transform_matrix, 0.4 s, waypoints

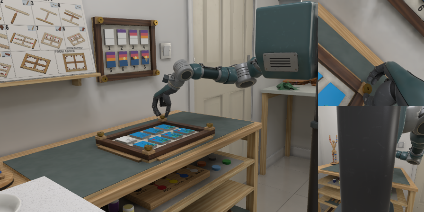R 566 74 70, 0 0 -100, 99 13 0, 28, tips 15 27 124, 23 69 125, 6 69 125, -10 41 65, -21 39 59. Base. Camera -330 1006 357, 69 -70 -19, -72 -69 -4
matrix: -0.127 0.992 0.000 0.566 0.992 0.127 0.001 0.074 0.001 0.000 -1.000 0.070; gripper: 0.028; thumb: 0.015 0.027 0.124; index: 0.023 0.069 0.125; middle: 0.006 0.069 0.125; ring: -0.010 0.041 0.065; little: -0.021 0.039 0.059
base: 0.000 0.000 0.000

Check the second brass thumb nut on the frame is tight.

matrix: -0.127 0.992 0.000 0.565 0.992 0.127 0.002 0.075 0.002 0.000 -1.000 0.063; gripper: 0.031; thumb: 0.015 0.024 0.125; index: 0.023 0.069 0.126; middle: 0.006 0.070 0.125; ring: -0.010 0.040 0.066; little: -0.021 0.039 0.060
